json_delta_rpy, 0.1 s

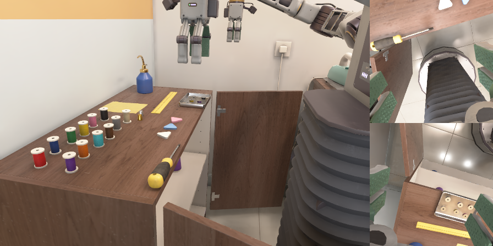R 449 -570 1070, 0 0 -100, 0 100 0, 109. L 508 12 1068, 0 0 -100, 0 -100 0, 111. Camera 387 639 1160, 21 -90 -37, -97 -23 1

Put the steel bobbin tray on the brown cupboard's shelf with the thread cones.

{"right": {"position": {"x": 5.2, "y": 0.3, "z": -10.8}, "rotation": {"roll": 0.1, "pitch": 0.1, "yaw": 0.0}, "grip": 0.62}, "left": {"position": {"x": 0.1, "y": -6.0, "z": -4.1}, "rotation": {"roll": -0.1, "pitch": -0.5, "yaw": 0.0}, "grip": 0.63}}
